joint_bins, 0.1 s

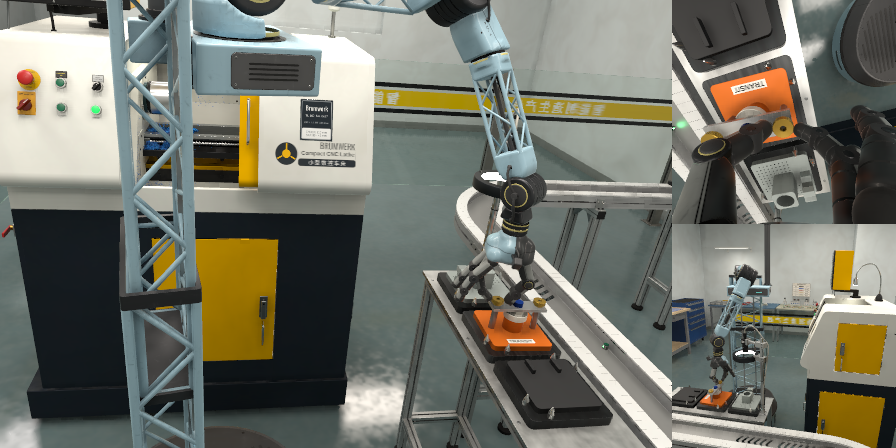R joints -15 86 -28 87 76 28 149, 701 -66 112, 1 0 -100, -87 49 -1, 28, tips 0 -28 176, 30 95 176, 0 23 178, -30 103 174. Torso joints 933. Base. Camera -124 -1000 799, 34 84 -42, 94 -33 9

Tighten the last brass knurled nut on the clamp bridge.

134 125 136 128 116 121 97 50 128 127 128 128 130 127 128 129 128 128 129 127 129 128 128 128
